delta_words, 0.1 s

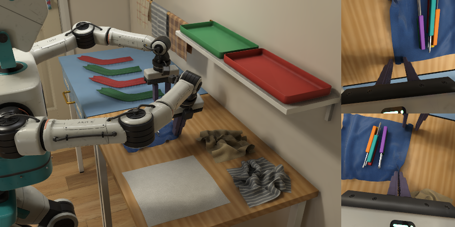R 25 753 1183, -14 93 35, 91 -2 42, 4. L -33 748 1357, 0 100 1, -93 0 -37, 35. Base. Camera 1554, 0 50 87, 100 0 0

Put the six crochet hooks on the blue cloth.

R right 0 open 2 L right 1 down 6 tipaway 0 B500500500
